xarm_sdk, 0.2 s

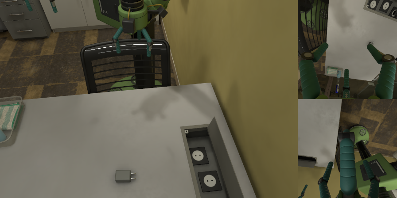R 443 14 1175, 0 0 -100, 0 -100 0, 102. L 390 419 1133, 2 0 -100, 3 100 0, 102. Camera 812 835 1578, -48 -42 -77, -63 77 -3
right.set_servo_cartesian([443.4, 13.8, 1174.7, -179.9, 0.0, 0.1])
right.set_gripper_position(850)
left.set_servo_cartesian([389.5, 418.9, 1133.4, 179.8, 1.1, 178.3])
left.set_gripper_position(850)

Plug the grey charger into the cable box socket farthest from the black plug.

right.set_servo_cartesian([443.8, 14.5, 1174.7, -180.0, 0.0, 0.0])
left.set_servo_cartesian([414.6, 433.5, 1102.8, 176.3, 8.8, 165.4])
